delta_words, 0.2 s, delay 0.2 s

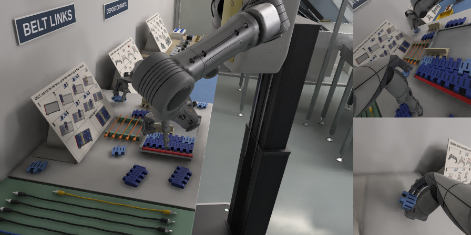R -268 688 1441, -27 95 -15, -61 -5 79, 45, tips 14 20 134, 26 81 135, 7 81 135, -11 47 60. L -38 613 941, 0 100 -1, 71 0 -71, 104, tips 9 10 133, 26 -112 135, 6 -113 136, -11 -44 71. Base. Camera 729, 3 48 87, 100 -6 0

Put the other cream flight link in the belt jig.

R right 53 down 11 near 35 tipnear 1 ccw 17 close 14t501511498i499494499m500494499r500500500 L right 0 close 1t500500500i500500500m500500500r500500500 B500500500
